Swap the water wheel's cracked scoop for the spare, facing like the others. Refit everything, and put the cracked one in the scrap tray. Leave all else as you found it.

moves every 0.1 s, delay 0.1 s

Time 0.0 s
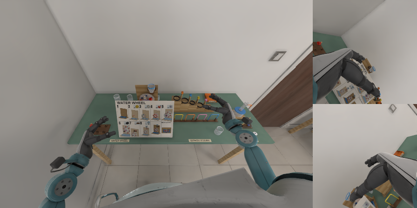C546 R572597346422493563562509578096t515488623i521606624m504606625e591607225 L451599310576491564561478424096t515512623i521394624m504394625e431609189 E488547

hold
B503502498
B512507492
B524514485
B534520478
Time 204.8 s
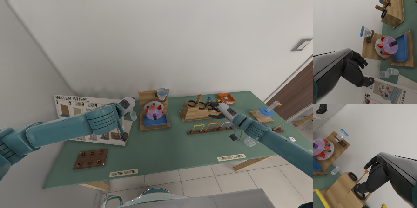C546 R580617349462571560462429560038t515510624i515583625m507544574e627580242 L464597335465583543447520418041t516481624i521425625m504424625e398572275 E494546

L471477523490486498500i500499500
L467480525489488497500
L464484527488489495500
L460489527487491492500
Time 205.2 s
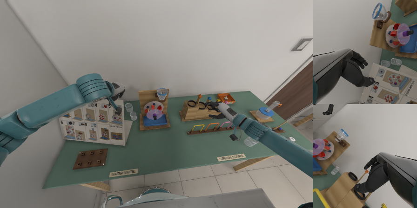C546 R580617349462571560462429560038t515510624i515583625m507544574e627580242 L451589345461590521465507406044t515483625i521424625m504424625e398565279 E494546

L458494525487492491500
L455498522488492491500
L453503519488492490500
L452507517489492489500
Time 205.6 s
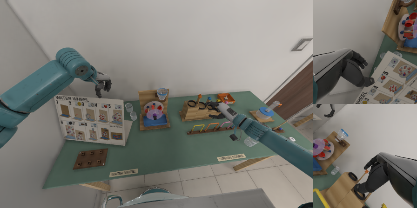C546 R580617349462571560462429560038t515510624i515583625m507544574e627580242 L433587354473596498477491403044t515483625i521424625m504424625e395560279 E494546

L450510515489492489500
L452511512490492490500
L458512509492493492500
L468511506494495494500
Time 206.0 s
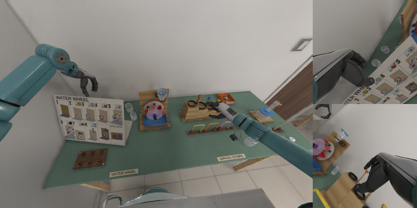C546 R580617349462571560462429560038t515510624i515583625m507544574e627580242 L413591359491597479486478403044t515483625i521424625m504424625e394557279 E494546

L478508504496496496500
L487504502
L495501501500499499500
hold
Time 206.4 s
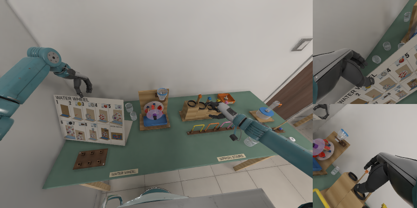C546 R580617349462571560462429560038t515510624i515583625m507544574e627580242 L404594360497597474489474404044t515483625i521424625m504424625e396556280 E494546

hold
L500505498500500499500t500496500i500503500m500503500e497499498
L499510497499499496500t500494500i500505500m500505500
L498512496499498494500m500505500
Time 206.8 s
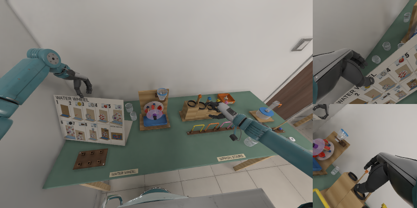C546 R580617349462571560462429560038t515510624i515583625m507544574e627580242 L404596360499597474489474404040t515481625i521426625m504426625e395556280 E494546

L498513496499498494500t500495500i500505500m500505500
L498512496500498494500t500495500i500505500m500505500
L498512496500498494500t500495500i500505500m500505500
R500500500 L499511496499499494500t500495500i500505500m500505500
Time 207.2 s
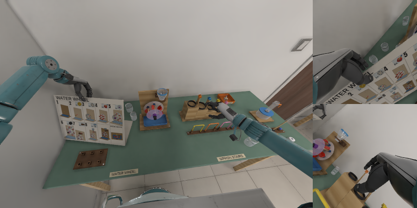C546 R580617349462571560462429560038t515510624i515583625m507544574e627580242 L404601358509596473490474404027t516475625i521432625m504432625e394559278 E494546

L499509497499499495500t499495500i500505500m500505500
Lt499495500i500505500m500505500
Lt500495500i500505500m500505500
Lt500494500i500505500m500505500
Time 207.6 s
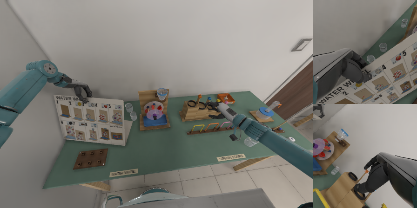C546 R580617349462571560462429560038t515510624i515583625m507544574e627580242 L404604357514595472489474404015t515469625i521438625m504438626e393561277 E494546

Lt500494500i500505500m500505500
Lt500494500i500505500m500505500
Lt500494500i500505500m500506500
Lt500494500i500506500m500506500
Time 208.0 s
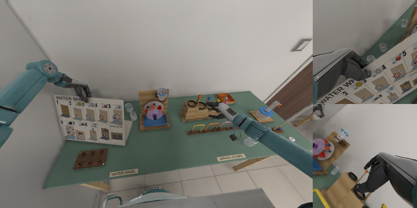C546 R580617350462571560462429560038t515510624i515583625m507544574e627580242 L404604357514595472489474404002t515462625i521444626m504445626e393561277 E494546

Lt501492497i499505498m500502498
Lt502479491i499513494m500506496
Lt504468483i498520489m500510493
Lt505466481i498522488m501512493
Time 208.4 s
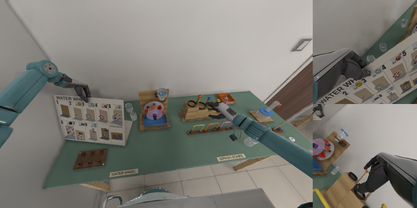C546 R580617350462571560462429560038t515510624i515583625m507544574e627580242 L404604357514595472489474404000t515459624i522446625m504446625e393561277 E494546

Lt504466482i497523488
Lt504467482m501513493
hold
hold
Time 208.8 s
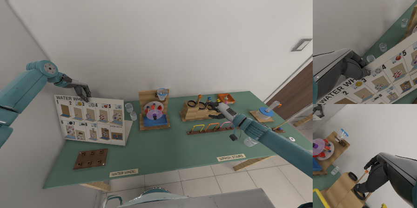C546 R580617349462571560462429560038t515510624i515583625m507544574e627580242 L404604357514595472489474404000t516458624i522446625m507446625e393561277 E494546

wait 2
L500497495
L501495490
L500493486
L500492485
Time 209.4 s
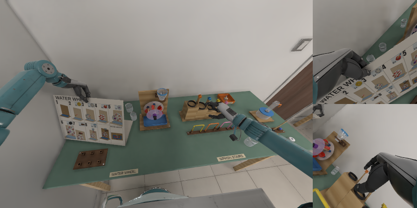C546 R580617349462571560462429560038t515510624i515583625m507544574e627580242 L404603355514595472489474404000t516458624i522446625m507446625e392561275 E494546

L500492485
L500492486
L500492486
L500491486
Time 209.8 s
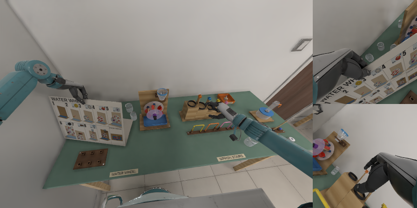C546 R580617349462571560462429560038t515510624i515583625m507544574e627580242 L404600349514595473489474404000t516458624i522447625m507446625e387562269 E494546

L500491486
L501492485
L500492485t505466482i497521489
L501491486
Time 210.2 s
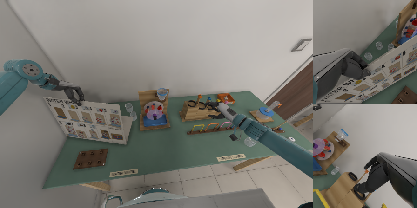C546 R580617349462571560462429560038t515510624i515583625m507544574e627580242 L404597343514595473489474404000t516458624i522447625m507446625e383561263 E494546

L507489489500502499500
L513488493500503500500
L516487494500503500500
L517487493499503500500
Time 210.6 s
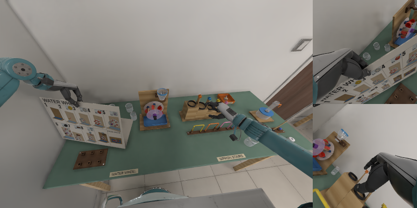C546 R580617350462571560462429560038t515510624i515583625m507544574e627580242 L407593338514595473487474404000t516459624i522447625m507446625e380560261 E494546

L517488492499503500500
L517488492
L517489493500502499500
L516490493500502499500
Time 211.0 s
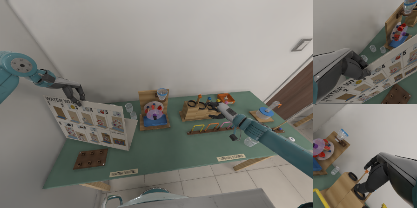C546 R580617349462571560462429560038t515510624i515583625m507544574e627580242 L414588334512595472484474405000t516459624i522447625m507446625e381560261 E494546

L513492493500502500500
L509494495t506466481
L505496498
hold
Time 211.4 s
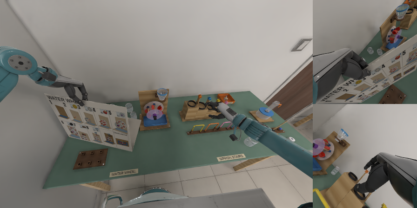C546 R580617349462571560462429560038t515510624i515583625m507544574e627580242 L420584332512595472481474405000t516459624i522447625m507447625e381559262 E494546

hold
hold
L504498496
L509497493
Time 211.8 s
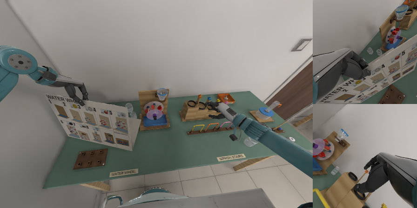C546 R580617349462571560462429560038t515510624i515583625m507544574e627580242 L420584332512595472481474405000t516459624i522447625m507447625e381559262 E494546

L515495489e498497499
L519494486e498497499
L524493483e499498500
L528493481
